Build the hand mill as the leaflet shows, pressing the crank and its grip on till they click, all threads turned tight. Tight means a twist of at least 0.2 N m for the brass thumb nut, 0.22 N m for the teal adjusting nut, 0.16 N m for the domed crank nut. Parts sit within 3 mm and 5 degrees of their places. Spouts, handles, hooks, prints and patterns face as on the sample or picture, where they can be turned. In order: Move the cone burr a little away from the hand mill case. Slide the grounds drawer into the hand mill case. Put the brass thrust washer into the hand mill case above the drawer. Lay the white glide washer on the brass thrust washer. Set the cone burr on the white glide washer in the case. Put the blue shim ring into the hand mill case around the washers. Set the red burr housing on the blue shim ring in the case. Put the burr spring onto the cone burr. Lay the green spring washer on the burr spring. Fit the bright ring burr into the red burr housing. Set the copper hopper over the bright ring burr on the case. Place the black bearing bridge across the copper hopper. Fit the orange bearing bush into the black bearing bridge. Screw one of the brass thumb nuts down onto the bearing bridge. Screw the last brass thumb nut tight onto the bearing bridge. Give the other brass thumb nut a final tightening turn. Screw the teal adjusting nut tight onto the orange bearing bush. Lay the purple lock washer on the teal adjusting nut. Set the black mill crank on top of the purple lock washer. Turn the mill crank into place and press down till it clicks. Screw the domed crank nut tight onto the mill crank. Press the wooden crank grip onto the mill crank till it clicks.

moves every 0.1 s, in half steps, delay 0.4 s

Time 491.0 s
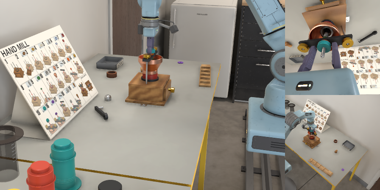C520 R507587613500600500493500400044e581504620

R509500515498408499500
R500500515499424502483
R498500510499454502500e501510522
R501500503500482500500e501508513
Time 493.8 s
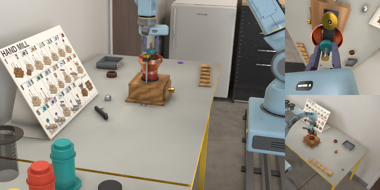C520 R504588618500600500400500494031e578504613

R501502507500550500500
R503502508502550501500
R504500506502552501500
R504500506500550500500
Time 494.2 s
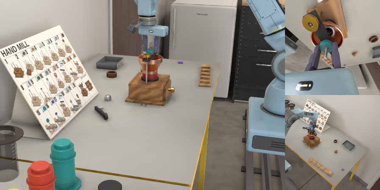C520 R504588620500600500411500545031e578503611

R502500505500536500500
hold
hold
R499500502500504500511
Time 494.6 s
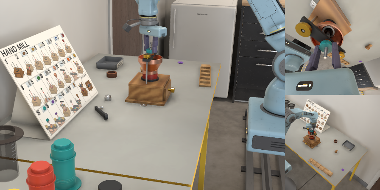C520 R505588621500600500432500574031e578503608

hold
hold
hold
hold
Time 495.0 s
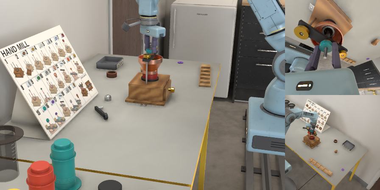C520 R506588621500600500440500580031e578503608

R499492502
R498478504500500500503
R499458508
R501442512499502502500
R509438534498506505500
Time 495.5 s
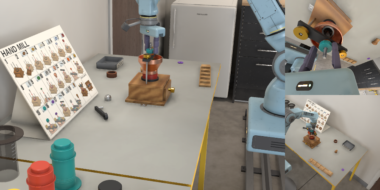C520 R505588622500600500441500581042e578503608

R522444564494510508500
R530466590493512510500
R535490600493514512500e532496542
R536510603493514512500
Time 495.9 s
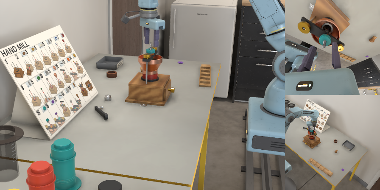C520 R505579623500600500442500581045e580501607

R537522606494514513500
R533530600494514513500
R533536600494514513500
R534542602494514513500
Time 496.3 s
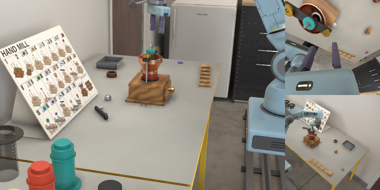C520 R511572640492600495449500586045e587499613

R533544600494512513500
R533546595496512514500
R534548596496514514500e517530566
R533550595496514514500e517536571
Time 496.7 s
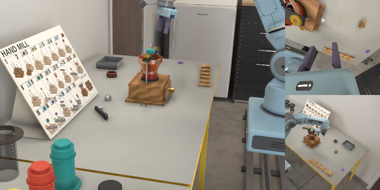C520 R518578663482598492458500591045e590501623

R532550597497512512500e515540570
R531552594497512512500
R531554594496514514500
R533556595498514514500
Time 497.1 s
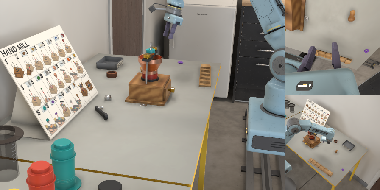C520 R525588684471595490467500595045e593507637

R532554592498514514500
R532554592498514514500
R531556594498514514500
R532554592499512513500
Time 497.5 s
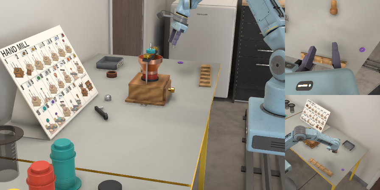C520 R532599705462592491477500597045e596516652

R530554592501512513500e530580561
R527548584501512513500
R525538572500512511500
R515524550500508509500
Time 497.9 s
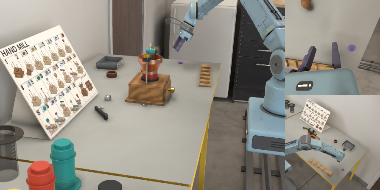C520 R538611725451587493487500599045e601530667

R511518535
R505508518501502503500
hold
hold
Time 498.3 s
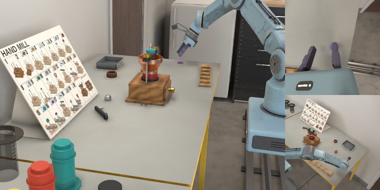C520 R544621744443582497496500600045e606546678

hold
hold
hold
hold
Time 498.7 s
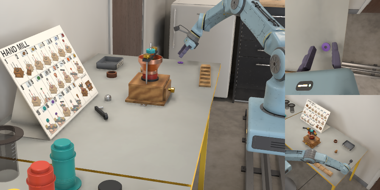C520 R546623748441581499498500600045e607551680

R500510496
R500520491
R501528487
R501530487
R502528490
R501520494500500500460
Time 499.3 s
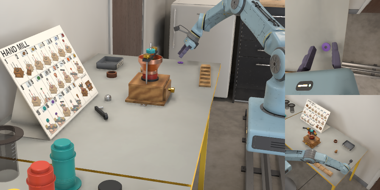C520 R546624748441581499498500600045e607551680

R501510498500500500460
R500504500498500499460
R500502500500500500466
hold
